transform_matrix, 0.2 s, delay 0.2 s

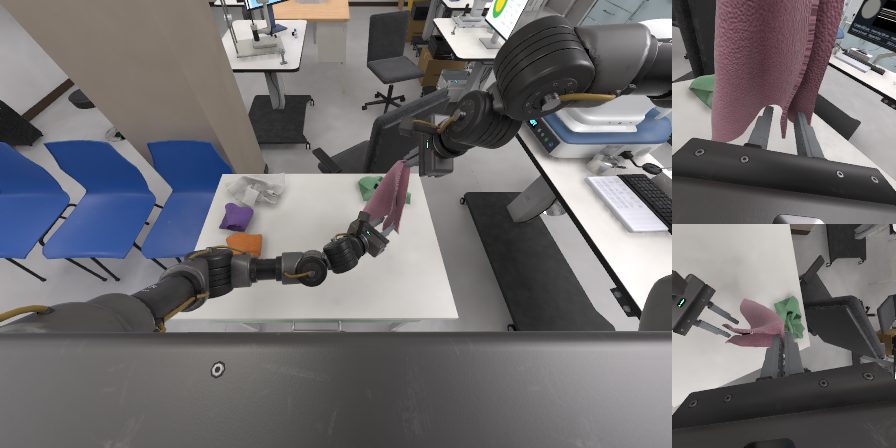R 536 -179 1167, 51 21 -83, 85 1 52, 4. L 489 -156 955, 65 -69 -33, -73 -68 0, 30. Base. Camera 120 -1 1543, 53 0 -85, 0 -100 0
right matrix: -0.116 0.853 0.509 0.536 0.977 0.007 0.211 -0.179 0.177 0.522 -0.834 1.167; gripper: 0.004
left matrix: 0.223 -0.731 0.645 0.489 -0.242 -0.683 -0.690 -0.156 0.944 -0.002 -0.329 0.955; gripper: 0.030
base: 0.000 0.000 0.000

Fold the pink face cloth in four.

right matrix: -0.115 0.852 0.511 0.536 0.977 0.005 0.212 -0.179 0.178 0.524 -0.833 1.167; gripper: 0.000
left matrix: 0.224 -0.730 0.645 0.491 -0.242 -0.683 -0.689 -0.160 0.944 -0.001 -0.330 0.954
